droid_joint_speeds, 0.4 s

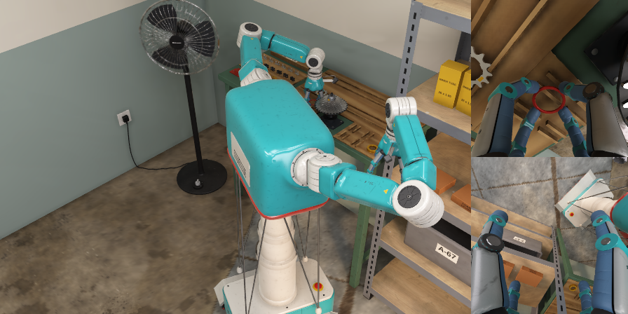R joints 86 93 -41 137 -50 103 163, 254 -299 260, 0 0 -100, 0 100 0, 126, tips 0 -73 123, 72 0 123, 0 72 123, -72 0 123. L joints 49 95 -58 121 -89 74 -29, 355 428 31, 0 0 -100, 37 -93 0, 39, tips 0 25 123, 27 0 123, 0 -27 123, -26 0 123. Torso joints 415. Base. Camera -471 -1231 1263, 20 74 -64, 95 -31 -7

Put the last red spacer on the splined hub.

[0.00, 0.00, 0.00, 0.00, 0.00, 0.00, 0.00, 0.00, 0.000, 0.000, 0.000, 0.000, 0.000, 0.000, 0.000, 0.000, 0.000, 0.000, 0.000, 0.000, 0.29, 0.22, 0.28, -0.02, 0.46, 0.42, -0.13, 0.80, 0.000, 0.000, 0.000, 0.000, 0.000, 0.000, 0.000, 0.000, 0.000, 0.000, 0.000, 0.000, 0.000, 0.000, 0.000, 0.000]
